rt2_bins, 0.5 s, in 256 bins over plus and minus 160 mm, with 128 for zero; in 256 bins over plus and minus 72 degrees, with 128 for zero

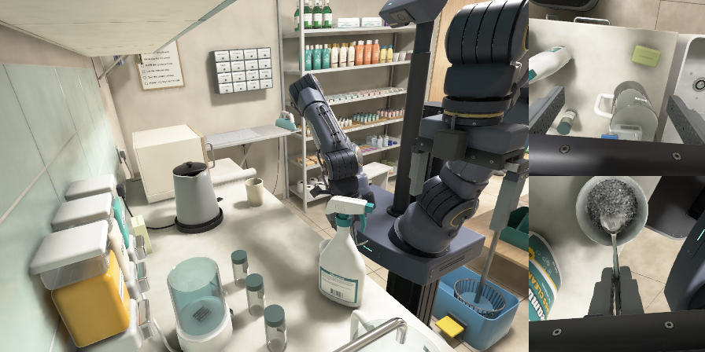R 308 127 76, -9 14 -99, -87 -49 1, 6. L 358 383 332, 0 0 -100, 0 100 0, 110. Camera 751 599 547, -36 -85 -39, -90 42 -7

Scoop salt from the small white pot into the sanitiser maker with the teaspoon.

0 127 130 114 96 111 131 254 128 128 128 128 128 128 0
